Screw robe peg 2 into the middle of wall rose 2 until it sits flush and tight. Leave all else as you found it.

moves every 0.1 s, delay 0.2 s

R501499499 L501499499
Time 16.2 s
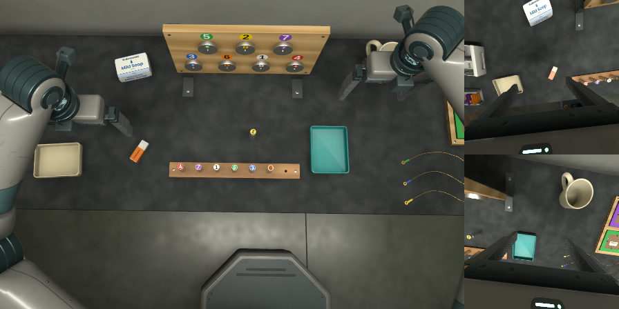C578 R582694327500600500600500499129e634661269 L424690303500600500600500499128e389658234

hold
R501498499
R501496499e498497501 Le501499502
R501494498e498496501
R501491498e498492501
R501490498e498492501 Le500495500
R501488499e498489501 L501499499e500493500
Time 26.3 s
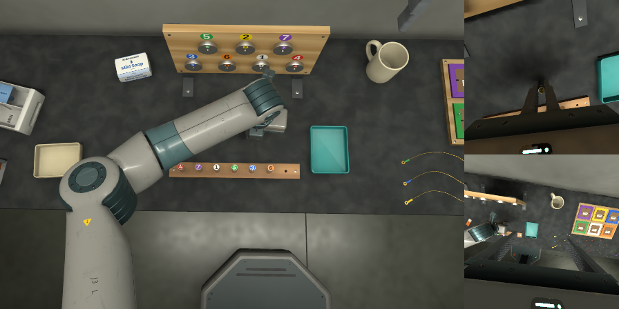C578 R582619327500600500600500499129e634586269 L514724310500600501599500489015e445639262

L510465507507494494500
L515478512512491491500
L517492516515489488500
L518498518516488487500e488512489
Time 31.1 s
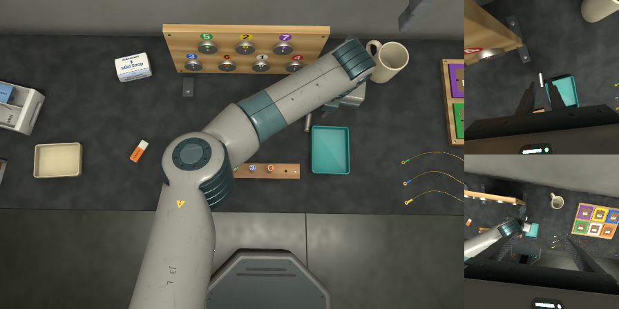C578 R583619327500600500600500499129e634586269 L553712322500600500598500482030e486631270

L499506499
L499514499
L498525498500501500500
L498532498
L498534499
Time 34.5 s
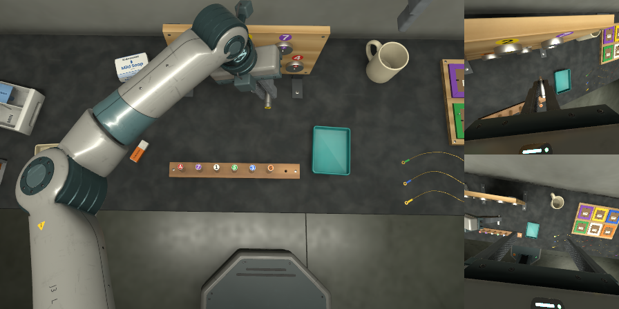C578 R582619327500600500600500499129e634586269 L514681325544590499590456497015e431629261

L483488518
L493494515
hold
hold
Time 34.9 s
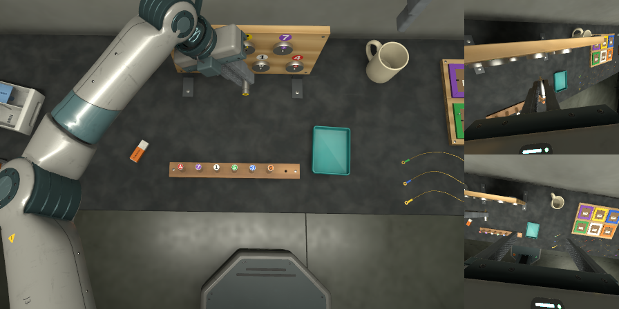C578 R582619327500600500600500499129e634586269 L507677331548588499588452499015e428627260

L500498499
hold
hold
hold
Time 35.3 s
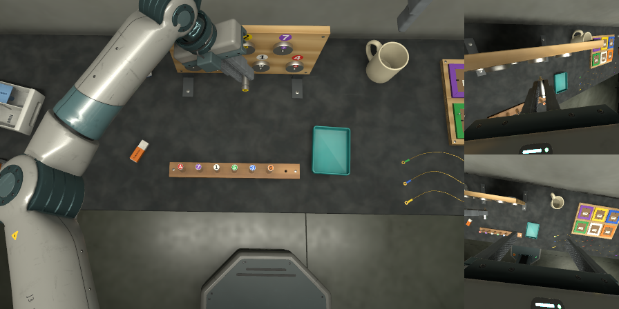C578 R582619327500600500600500499129e634586269 L507677331548588499588452498015e428626261

hold
hold
L501498499
hold
hold
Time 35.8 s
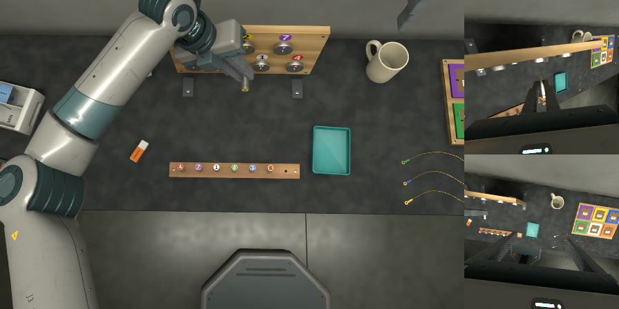C578 R582619327500600500600500499129e634586269 L508676331548588499588452498015e428626261

L501500504
L501500509
L501500515500499500500
L500500517
L500500516
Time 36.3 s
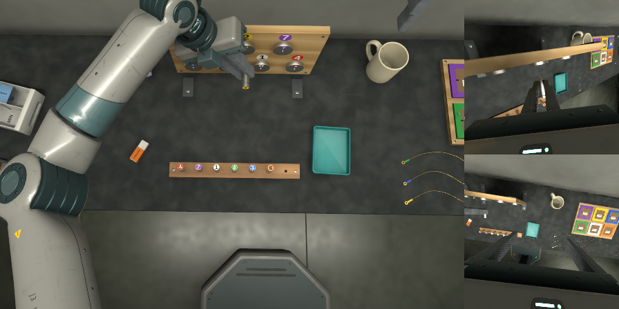C578 R582619327500600500600500499129e634586269 L508677334548588499588452499015e431626262

L500500514
L500498510
L500498506
L500498503
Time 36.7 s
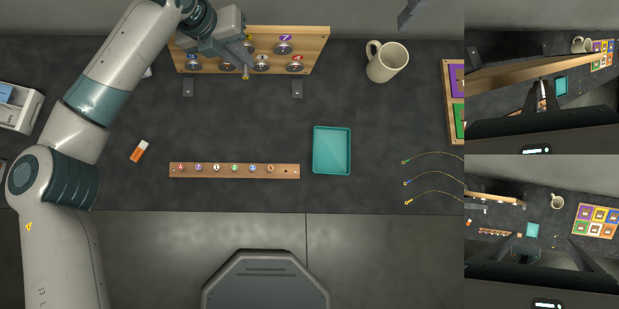C578 R582619327500600500600500499129e634586269 L508677340548588499588452499015e435624265

L500499502
L501498502
L501499502
hold
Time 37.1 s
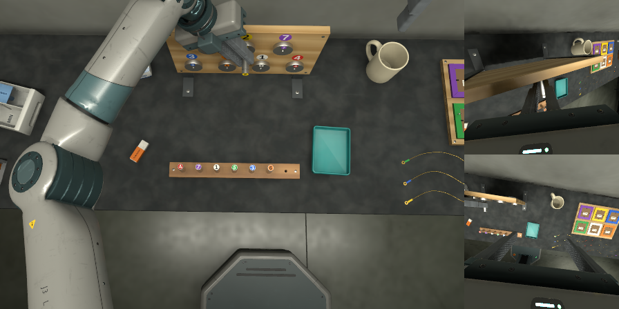C578 R582619327500600500600500499129e634586269 L507677341548588499588452499015e436624265

hold
hold
L501499501500500503500
L501499501500500508500
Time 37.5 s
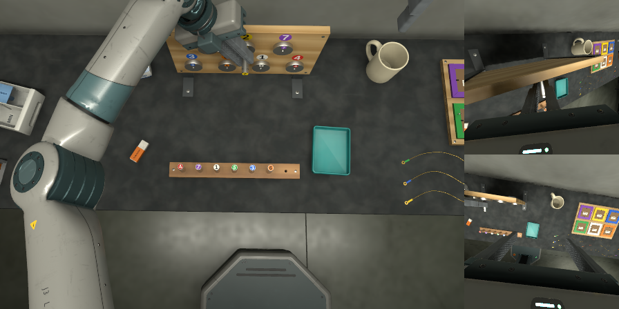C578 R582619326500600500600500499129e634586269 L507677341547588499588453499015e437624266

L500499501500500513500
L500499502501500517500e520481512
L500499502501500518500
L500499502501500519500
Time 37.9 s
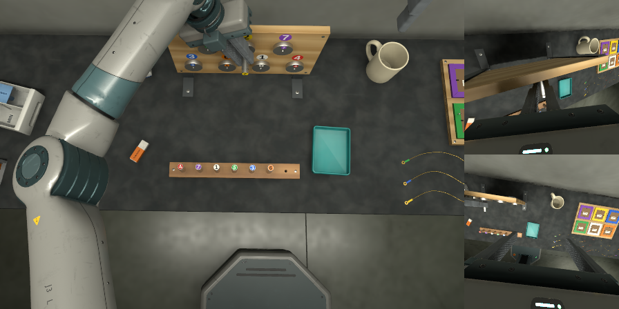C578 R582619326500600500600500499129e634586269 L507677341533594499594467499015e440620268

L500499502501500519500
L500499502501500519500
L500499502501500519500
L500499502501500519500
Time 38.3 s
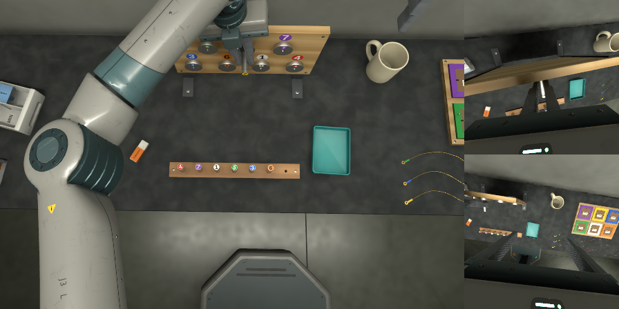C578 R582619326500600500600500499129e634586269 L507677341514599499599486499015e448614272

L500499502501500517500
L500499501501500513500
L500499499502500508500
L500499496
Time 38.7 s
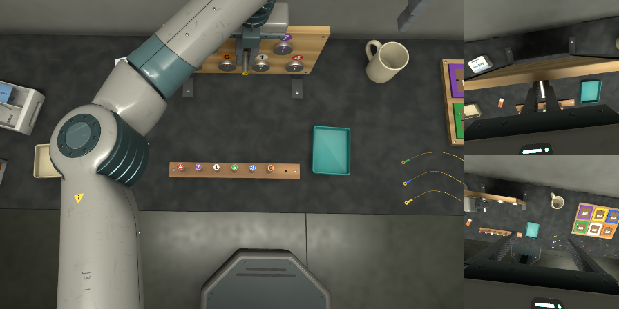C578 R582619326500600500600500499129e634586269 L507677341492600499600508499015e458610275

L500499495501500501500
hold
hold
hold
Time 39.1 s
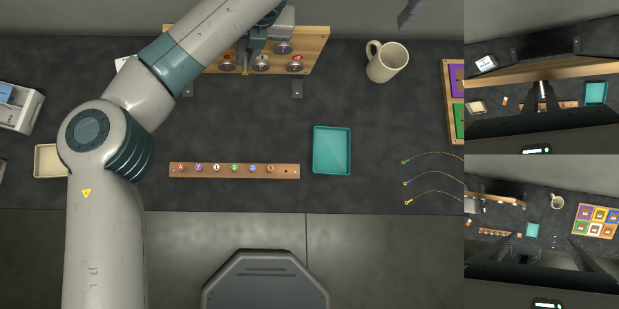C578 R582619327500600500600500499129e635586269 L507677341490599500599510499015e458610275

L500498497
hold
hold
hold
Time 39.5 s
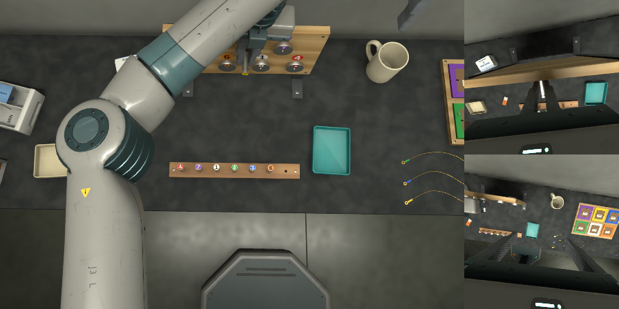C578 R582619327500600500600500499129e635586269 L507677341490599500599510499015e458610275

L500498497500500500517
hold
hold
hold
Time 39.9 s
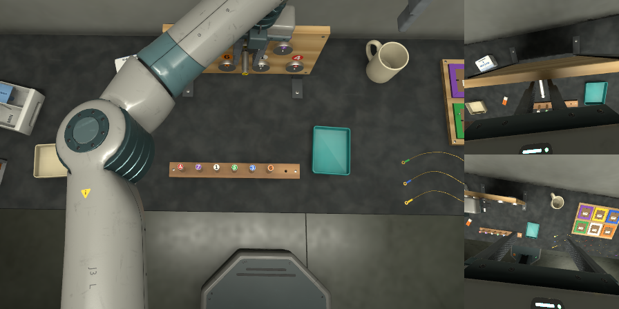C578 R582619326500600500600500499129e635586269 L507677341490599500599510499032e458610275

L499500499501500500500
L499501499505500500500
L499501498509501499500
L500501498514502499500
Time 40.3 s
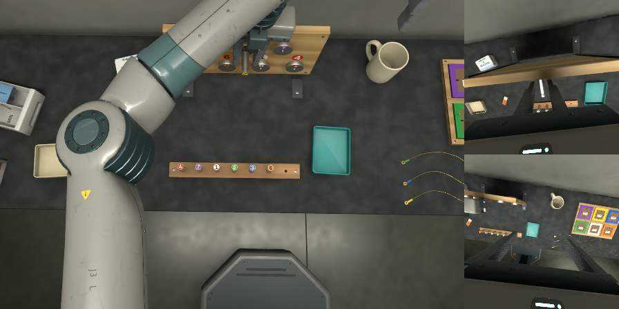C578 R582619327500600500600500499129e634586269 L507677341489599501599511499032e458610275

L500501498518502499500
L500502499521502500500
L499502500522502500500
L500501500523503499500
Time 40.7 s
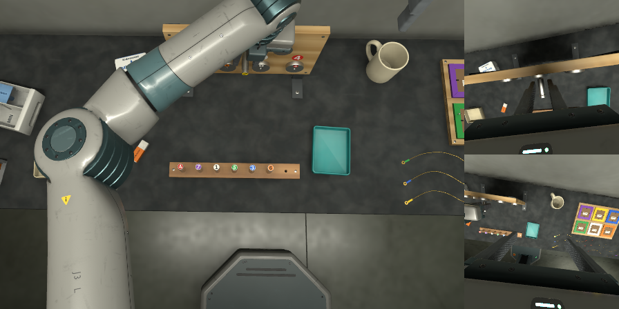C578 R582619326500600500600500499129e635586269 L507678341490597524599511499032e448613272

L500500500523503499500
L500500500524503499500e477512489
L500499500524502499500
L500499500523502499500
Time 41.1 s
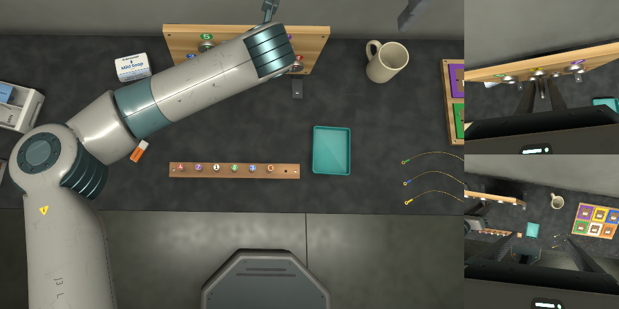C578 R582619327500600500600500499129e634586269 L507678341491588546599510499032e438618268

L501498500523503499500
L500498501523503500500
L500499500524503500500
L500498500524502499500
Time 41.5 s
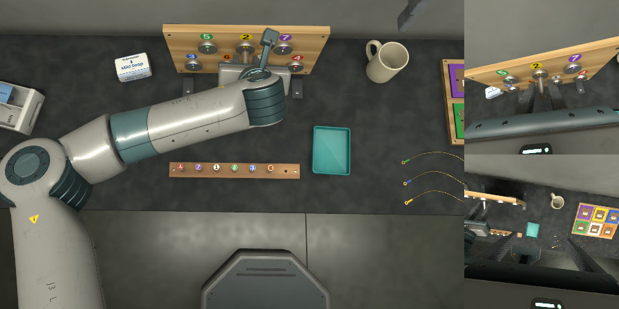C578 R582619327500600500600500499129e634586269 L507678342494573568599510499032e432623264

L501497500524502499500e493523487
L501496500524502499500
L500496500524503500500
L500497499524503500500
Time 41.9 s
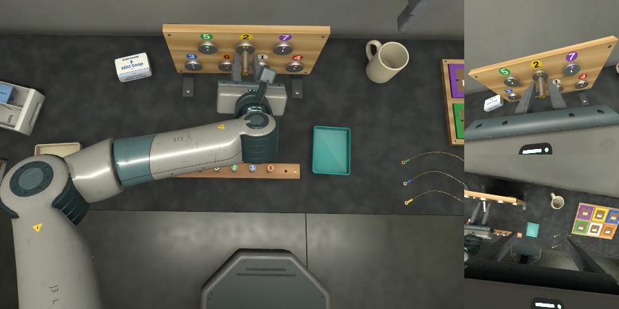C578 R582619327500600500600500499129e634586269 L507678342496551586600510499032e429631260

L500496499524503500500e499525487
L501496499524502500500e502524488
L501495499524502499500e504522489
L501496498522502499500e505520490
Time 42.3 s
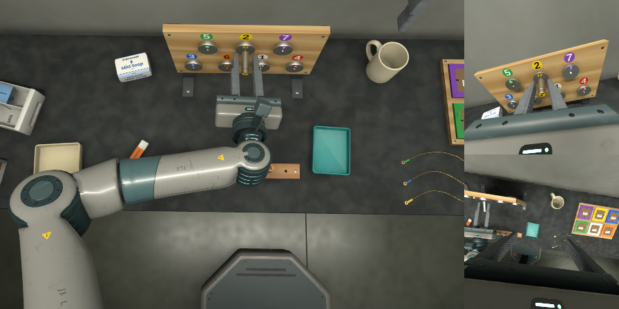C578 R582619327500600500600500499129e634586269 L507677343499523597599510499032e428639255

L501497498518502500500
L501497498514502500500
L500497498509501500500
L500498498505501500500
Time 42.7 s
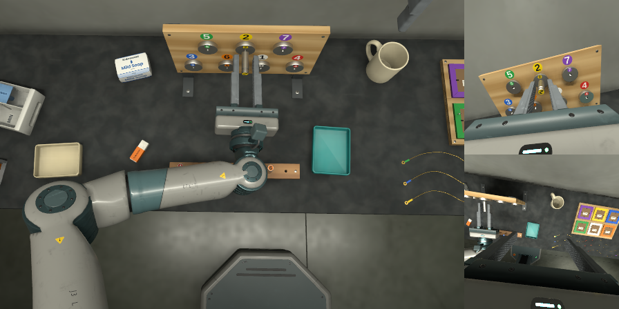C578 R582619327500600500600500499129e634586269 L507676342501503600599510499032e430645252

hold
hold
hold
hold
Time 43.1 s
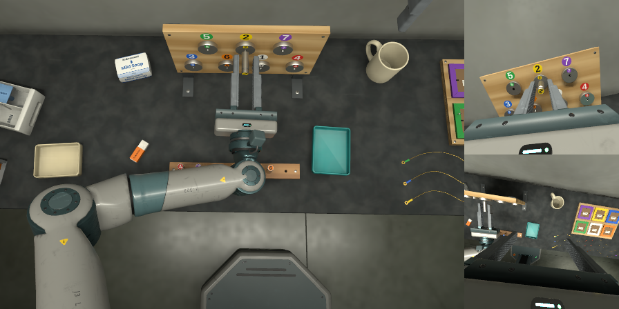C578 R582619327500600500600500499129e634586269 L507676342502500600599510498032e430646251

hold
L499499499
hold
hold
L499499499
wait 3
L500498499500500484493
L500498499500500469500e501515490
L500499499499500455500
L500499498499500450500e501521485
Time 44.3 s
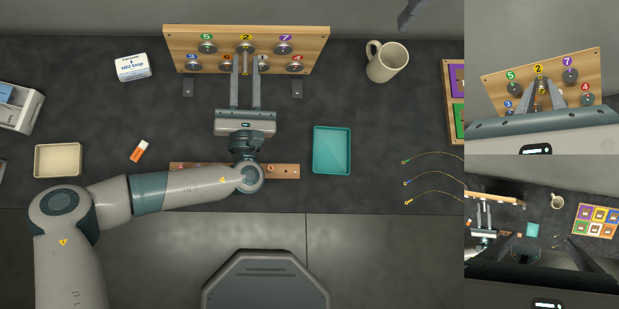C578 R582619327500600500600500499129e634586269 L507676342502500600600502498025e429648249

L500499498499500449500
L500498499500500456475e503517487
L500499499500500488500
L500499499501500524500e502488511
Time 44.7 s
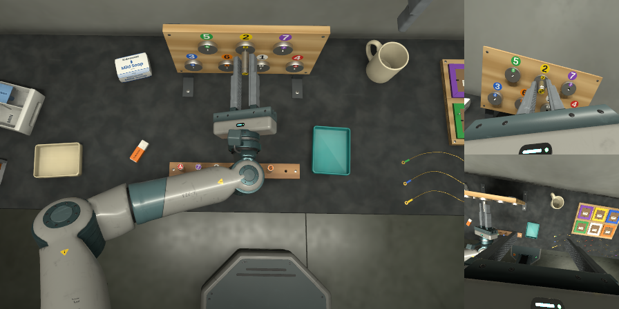C578 R582619327500600500600500499129e634586269 L507676342501501600585448499016e429655244

L500499499502500554500
L500499499502500566500e503471525
L500499499502500571500
L500499499502500572500e507466527
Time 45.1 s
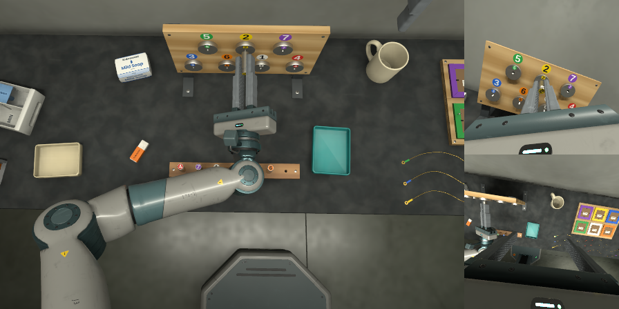C578 R582619327500600500600500499129e634586269 L507676342501500600598480499015e429650248

L500499499502500572500
L500499499502500572500e512465526
L500499499502501572500
L500499499501501572500e516464525
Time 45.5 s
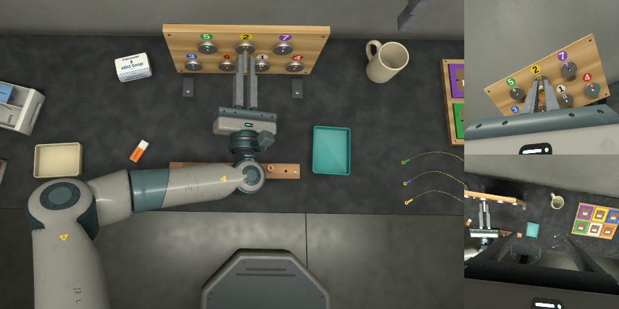C578 R582619327500600500600500499129e634586269 L507676342501500600586550499015e431639256

L500499499501501571500
L500499499501501571500e522462525
L500499499501501571500
L500499499501501572500e529462523
